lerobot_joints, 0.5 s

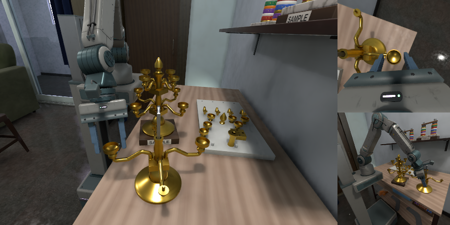R joints 68 36 -6 105 28 19 -30, 252 -554 156, 19 -33 -92, -91 -41 -5, 56. Torso joints 576. Base. Camera 439 -885 439, -9 89 -45, 99 12 3
{"j1.pos": 68.0, "j2.pos": 36.2, "j3.pos": -6.3, "j4.pos": 105.2, "j5.pos": 27.6, "j6.pos": 18.7, "j7.pos": -30.5, "grip.pos": 51, "t1.pos": 575.7, "forward.pos": 0.0, "left.pos": 0.0, "turn_left.pos": 0.0}

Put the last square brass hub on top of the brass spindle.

{"j1.pos": 66.5, "j2.pos": 33.1, "j3.pos": -8.1, "j4.pos": 105.9, "j5.pos": 26.6, "j6.pos": 21.1, "j7.pos": -29.0, "grip.pos": 51, "t1.pos": 575.8, "forward.pos": 0.0, "left.pos": 0.0, "turn_left.pos": 0.0}
